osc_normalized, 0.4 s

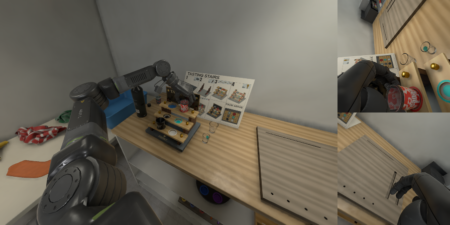R 399 -299 234, 8 2 -100, 96 26 9, 61, tips 14 9 124, 24 85 126, 6 85 125, -10 40 66, -21 39 60. L 501 390 186, 31 15 -94, -44 90 0, 41, tips 14 -16 124, 24 -72 125, 6 -73 125, -10 -43 56, -22 -41 51. Base. Head 46 34. Camera 75 63 512, 55 59 -59, 72 -70 -3

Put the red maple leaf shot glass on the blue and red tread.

[0.000, 0.000, 0.000, 0.000, 0.000, 0.000, -0.29, 0.000, 0.000, 0.000, 0.000, 0.000, 0.000, 0.000, 0.000, 0.000, 0.000, 0.000, 0.000, 0.000, 0.000, 0.000, 0.002, 0.000, 0.001, 0.000, 0.000, 0.000, -0.02, 0.001, 0.059, 0.000, 0.002, -0.054, 0.001, 0.000, -0.052, 0.002, 0.000, 0.000, 0.000, 0.000, 0.000, 0.000, 0.000, 0.000, 0.000, 0.000, 0.000]
